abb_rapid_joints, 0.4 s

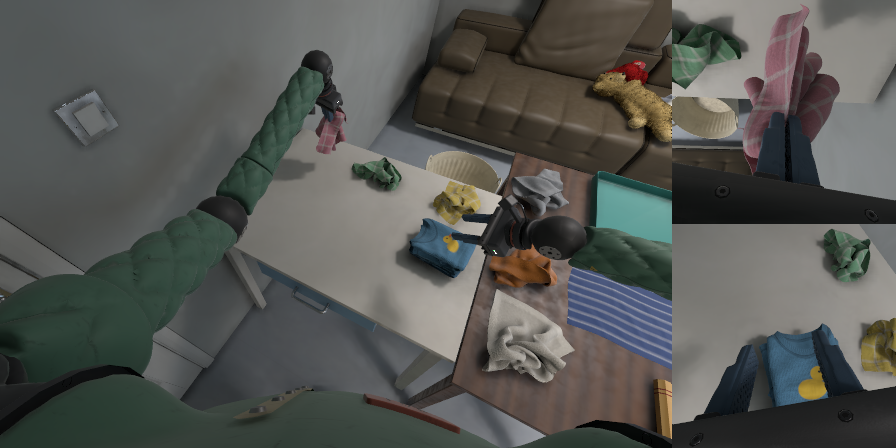R joints 42 76 -75 127 -127 20 -6, 609 -276 984, 51 61 -61, 85 -48 23, 50. L joints 49 8 -27 67 25 -89 -11, 1030 117 1001, 32 -10 -94, 53 84 9, 2. Torso joints 851. Base. Head 6 53. Camera 138 2 1601, 59 6 -81, 10 -100 0
T_ROB_R: MoveAbsJ [42.3,76.0,-74.5,126.8,-127.1,20.1,-6.5], vmax, fine, tool0;
T_ROB_R: g_MoveTo 49.5;
T_ROB_L: MoveAbsJ [49.0,8.4,-26.5,66.8,25.2,-88.8,-11.4], vmax, fine, tool0;
T_ROB_L: g_MoveTo 2.1;
Set_torso [851.4];
Set_base [0.0,0.0,0.0];
Set_head [5.6,53.2];

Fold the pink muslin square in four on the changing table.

T_ROB_R: MoveAbsJ [42.3,75.9,-74.5,126.8,-127.0,20.1,-6.5], vmax, fine, tool0;
T_ROB_L: MoveAbsJ [44.9,9.8,-25.2,79.0,25.6,-91.0,-8.3], vmax, fine, tool0;
T_ROB_L: g_MoveTo 0.0;
